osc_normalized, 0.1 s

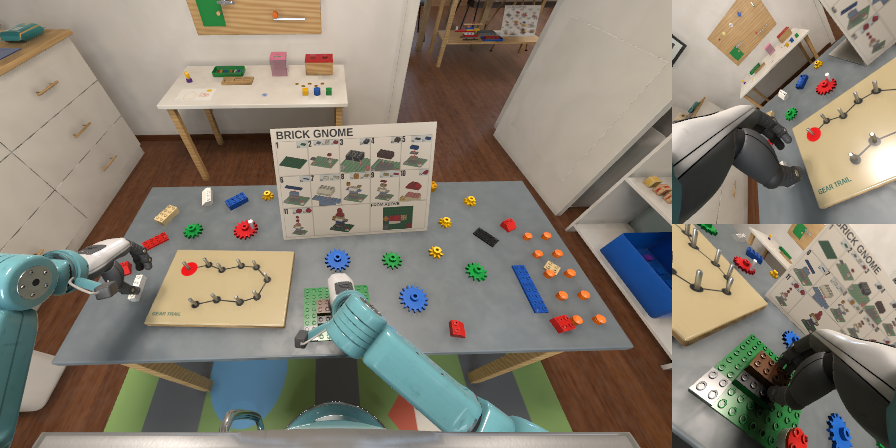R 369 -5 44, 1 1 -100, 100 8 1, 25, tips 15 27 124, 24 68 125, 6 67 125. L 389 401 143, 0 0 -100, -99 -14 0, 38, tips 15 -21 124, 24 -74 125, 6 -74 125. Base. Head 0 52. Camera 137 0 633, 62 0 -78, 0 -100 0

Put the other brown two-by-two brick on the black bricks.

[-0.007, 0.001, -0.020, 0.000, 0.000, 0.000, 0.78, 0.000, 0.000, 0.000, 0.000, 0.000, 0.000, 0.000, 0.000, 0.000, 0.000, 0.000, 0.000, 0.000, 0.000, 0.000, 0.21, 0.000, 0.000, 0.000, 0.000, 0.000, 0.000, 0.000, 0.000, 0.000, 0.000, 0.000, 0.000, 0.000, 0.000]
